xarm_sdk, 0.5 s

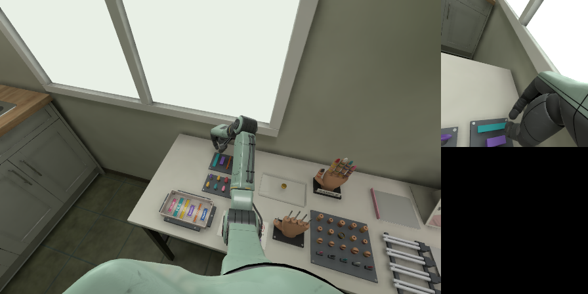R 555 470 127, -1 5 -100, 20 98 4, 0, tips 20 42 147, 22 67 147, 8 53 87, -14 49 78. Base. Head 41 49. Camera 89 52 847, 50 44 -75, 66 -75 0
arm.set_servo_cartesian([555.1, 470.3, 126.8, 177.5, -1.0, 168.6])
arm.set_gripper_position(0)
arm.move_thumb(19.9, 42.4, 146.7)
arm.move_index(22.1, 67.2, 147.4)
arm.move_middle(8.0, 52.7, 87.0)
arm.move_ring(-13.5, 48.9, 77.7)
base.move(0.0, 0.0, 0.0)
head.move(41.2, 48.6)

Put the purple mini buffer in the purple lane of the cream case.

arm.set_servo_cartesian([566.0, 463.3, 87.2, 176.7, -0.9, 189.8])
arm.set_gripper_position(80)
arm.move_thumb(19.6, 34.7, 148.4)
arm.move_index(20.8, 77.7, 149.7)
arm.move_middle(8.0, 52.0, 89.3)
arm.move_ring(-13.6, 48.9, 80.2)
head.move(41.1, 48.6)
